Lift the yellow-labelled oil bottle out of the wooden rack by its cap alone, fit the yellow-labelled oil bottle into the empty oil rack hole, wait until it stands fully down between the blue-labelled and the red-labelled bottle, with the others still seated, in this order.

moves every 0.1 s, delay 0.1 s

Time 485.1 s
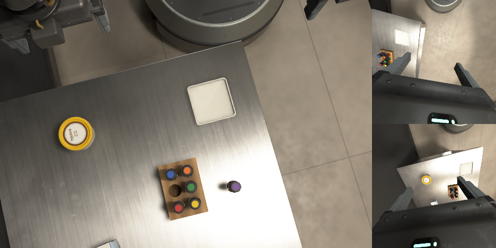C582 R452650304500600500597500525110e427574364 L558654318500600500597500525110e585574383

hold
R500501500 L500502500
R500506500e500506500 L500506500e500506500
R500513500e500514500 L500513500e500514500
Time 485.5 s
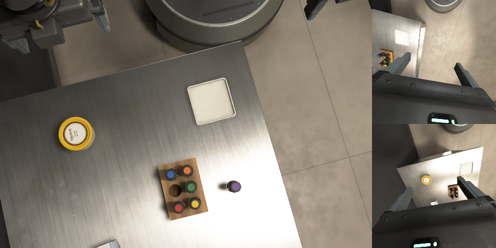C582 R452651304500600500597500525110e426574363 L558654318500600500597500525110e585574383

R500520500e500521500 L500520500e500521501
R500526500e499524500 L500526500e501524500
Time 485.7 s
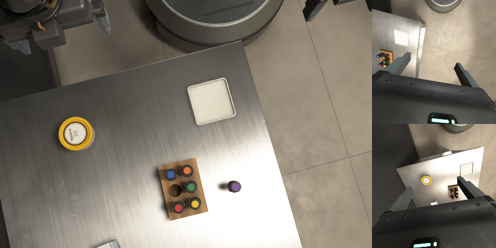C582 R452654304500600500597500525110e426578363 L558657318500600500597500525110e585578383

R500529500e498526499 L501529500e501525498
R500527500e498525499 L501527500e501525499
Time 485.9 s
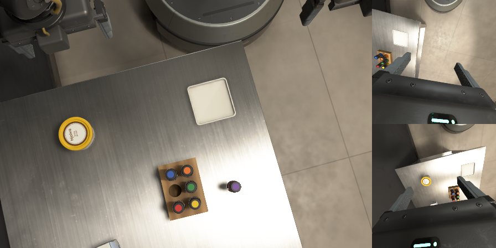C582 R452659304500600500597500525110e426583363 L558663318500600500597500525110e585583383

R501525500e499525499 L500526500e501524499
R501523501e500523500 L500522501e500523500
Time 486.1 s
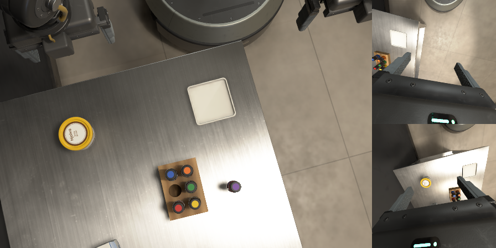C582 R452665304500600500597500525110e426588363 L558668318500600500597500525110e585588383

R500523501e500523500 L500522501e500523500
R500522500e500523500 L500522500e500523501
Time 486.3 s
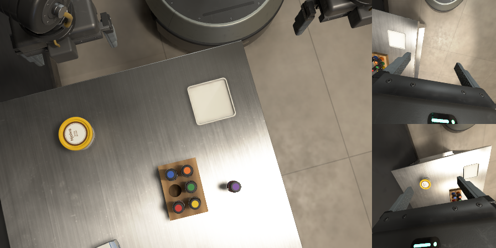C582 R452669304500600500597500525110e426592363 L558673318500600500597500525110e585592383

R500522500e500523500 L500523500e500523500
R500522500e500523500 L500523500e500523500
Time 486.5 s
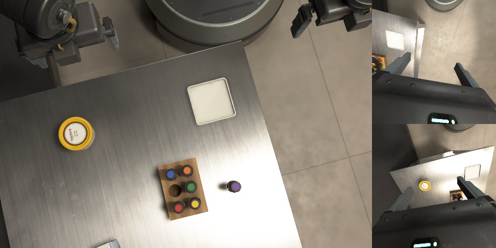C582 R452673304500600500597500525110e426597363 L558677318500600500597500525110e585597383

R500524501e500523500 L500523500e500523500
R500522500e500522501 L500522500e500522501
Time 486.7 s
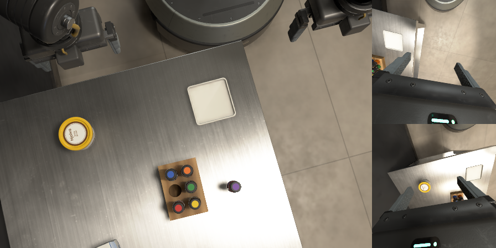C582 R452678304500600500597500525110e426601363 L558682318500600500597500525110e585601383

R500522500e500522500 L501522500e500522500
R500521500e500522500 L501521501e500522501
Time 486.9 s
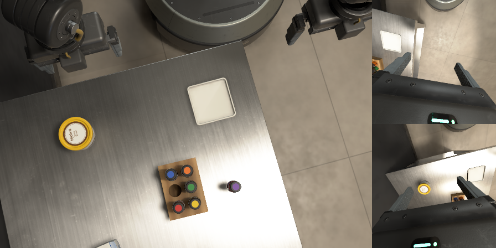C582 R452682304500600500597500525110e426606363 L558686318500600500597500525110e585605383

R500521501e501522501 L500520501e500522501
R500517500e503521502 L500517500e499522502
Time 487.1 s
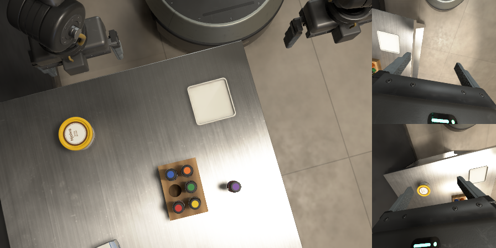C582 R452687304500600500597500525110e426610363 L558690318500600500597500525110e585610383

R500510500e503514502 L500511500e499516502
hold
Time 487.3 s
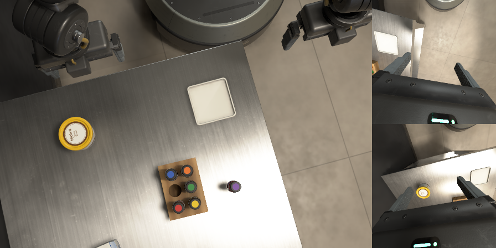C582 R452690304500600500597500525110e427613364 L558693318500600500597500525110e585614383

hold
hold
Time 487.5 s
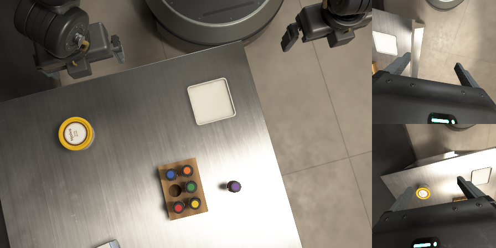C582 R452690304500600500597500525110e427613364 L558694318500600500597500525110e585614383

hold
hold
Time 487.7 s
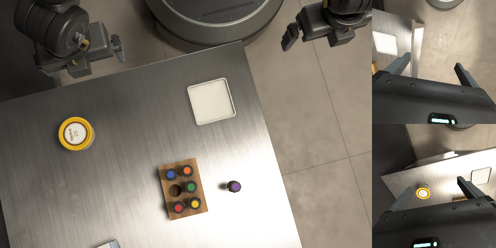C582 R452690304500600500597500525110e427613364 L558694318500600500597500525110e585614383

R510502489495495497460e491510494
R519504477491491493460e485516489
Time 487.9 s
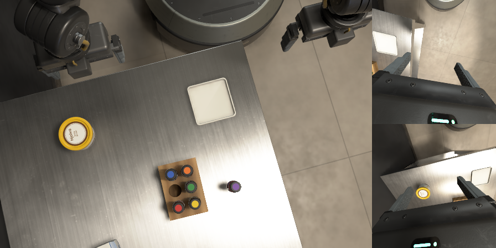C582 R452690304500600500597500526110e426614363 L558694318500600500597500525110e585614383

R527506465488488491460e485522482
R530507460488488490460e491522479
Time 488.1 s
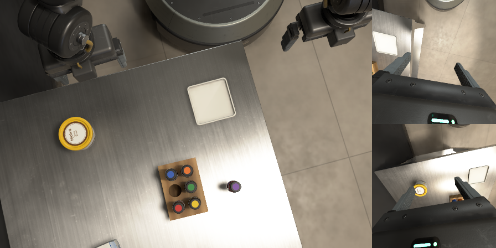C582 R457691299506600493594497533084e423618360 L558694318500600500597500525110e585614383

R533507459488488490460e496521479
R534507458487488490472
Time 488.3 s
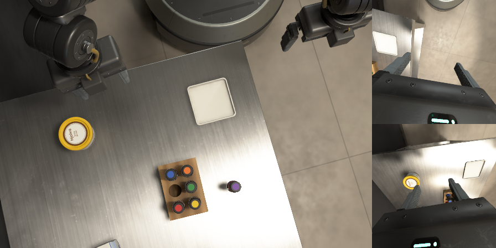C582 R462693291513598486591494541056e422622355 L558694318500600500597500525110e585614383

R534506458487487490500
R533507458487487490500
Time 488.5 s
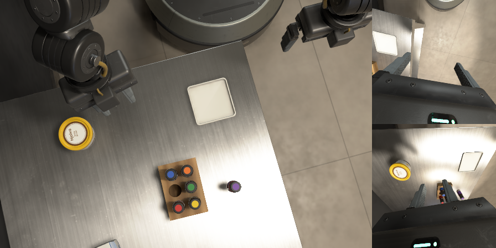C582 R469694283520596479587492549035e423626352 L558694318500600500597500525110e585614383

R533507459487488490500
R533507459486488490500
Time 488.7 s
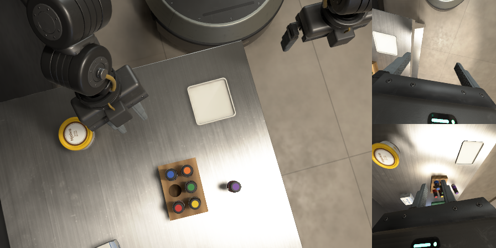C582 R475695274528592474582491557035e424629348 L558694318500600500597500525110e585614383

R534507459486488490500 L500500500
R534508459487487490500
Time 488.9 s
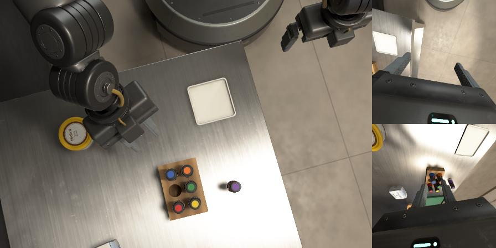C582 R481696267536588468577492564035e425633344 L558694318500600500597500525110e585614383

R534508459487487490500
R533509460487488490500
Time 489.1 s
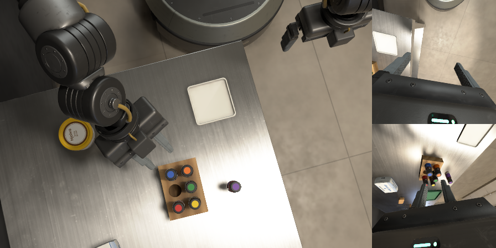C582 R488698259544583465570492571035e427637339 L558694318500600500597500525110e585614383

R533510461487488490500
R532511462487488490500
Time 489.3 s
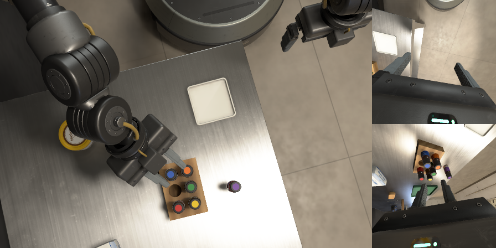C582 R494700251552576462564494577035e430643335 L558694318500600500597500525110e585614383

R527511469489489492500
R519510478491492493500
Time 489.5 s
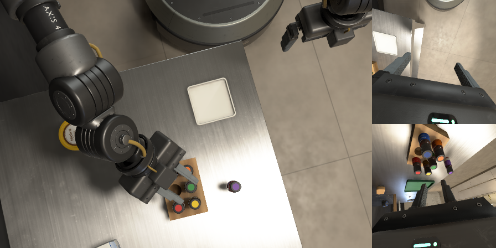C582 R500702244560570461557497582035e433649331 L558694318500600500597500525110e585614383

R511506489494495496500
hold
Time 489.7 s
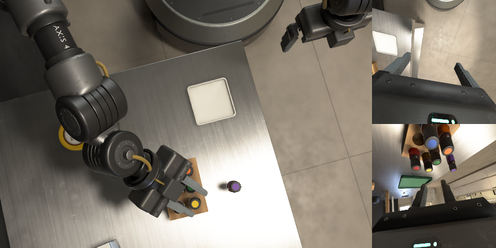C582 R503704240564566460553499585035e434652329 L558694318500600500597500525110e585614383

R501500499
hold
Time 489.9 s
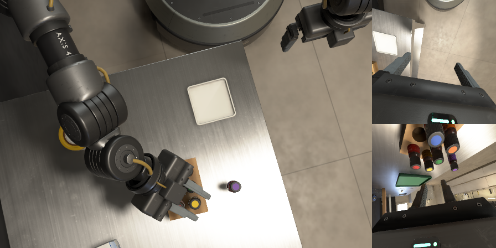C582 R504704239565565460552500585035e434652329 L558694318500600500597500525110e585614383

hold
R498506500
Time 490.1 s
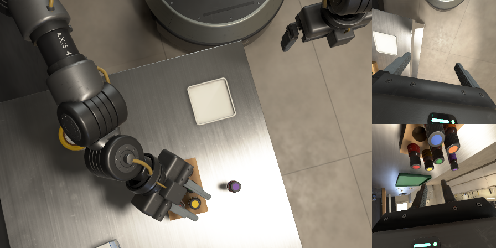C582 R504704239565565460552500585035e434652329 L558694318500600500597500525110e585614383

R497513500500500499500
R497518500
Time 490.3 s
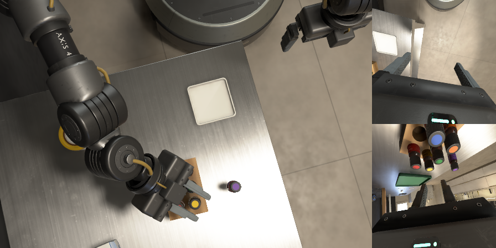C582 R503705239565565460552500585035e434654328 L558694318500600500597500525110e585614383

R498518500
R500516500
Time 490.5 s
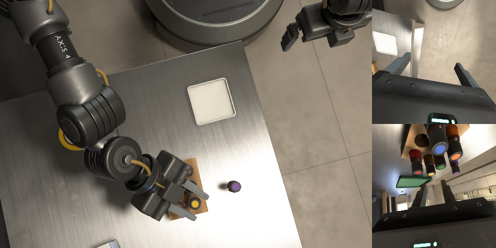C582 R503709239566564460552500585035e433656328 L558694318500600500597500525110e585614383

R500513501
R500510501
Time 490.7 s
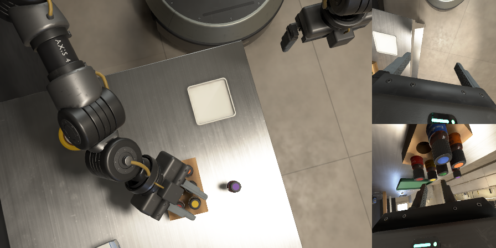C582 R503712239566564460552500585035e433657327 L558694318500600500597500525110e585614383

R500506500
R500503500
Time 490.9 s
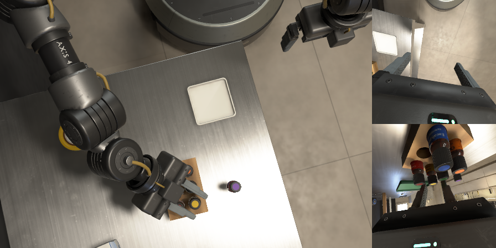C582 R503714239566564460552500585035e433658327 L558694318500600500597500525110e585614383

hold
hold
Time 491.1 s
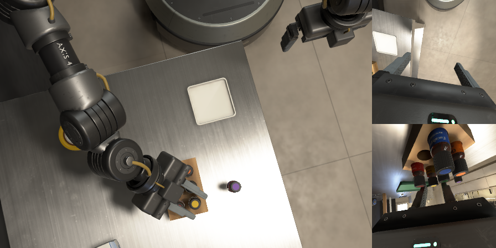C582 R503714239566564460552500585035e433658327 L558694318500600500597500525110e585614383

R500500500500500500465
hold
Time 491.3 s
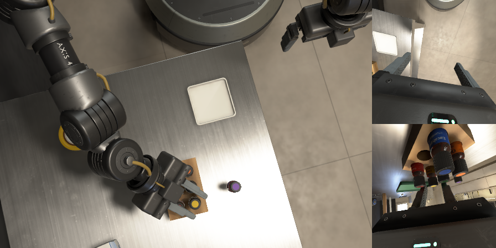C582 R503714239566564460552500585034e433658327 L558694318500600500597500525110e585614383

hold
hold
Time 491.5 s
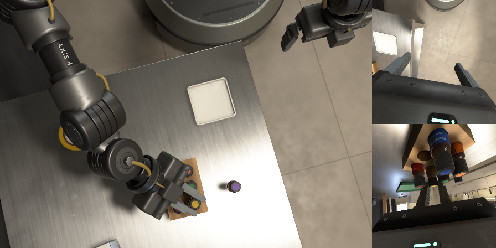C582 R503714239566564460552500585021e433658327 L558694318500600500597500525110e585614383

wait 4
R500493500
R500485500
